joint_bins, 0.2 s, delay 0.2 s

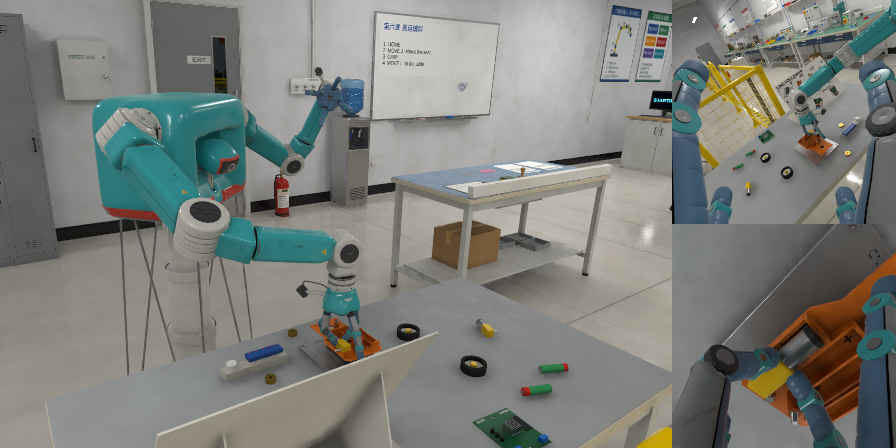R joints 49 39 -56 69 64 -80 -11, 520 -288 923, 0 -1 -100, 70 71 0, 12, tips 0 -14 122, 80 0 120, 0 12 122, -75 0 122. L joints 24 47 29 118 -57 81 -94, 357 288 1395, 23 -97 -9, -90 -25 36, 126, tips 0 73 123, 73 0 123, 0 -73 123, -73 0 123. Torso joints 621. Base. Camera 703 -1253 1498, -19 93 -30, 98 21 2

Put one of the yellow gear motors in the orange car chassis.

128 128 128 128 128 128 128 14 128 109 142 127 128 129 128 153 150 128 128 128 128 128 128 128 128 128 128 255 128 128 128 128 128 128 128 128 128 128 128 128 128 128 128 128
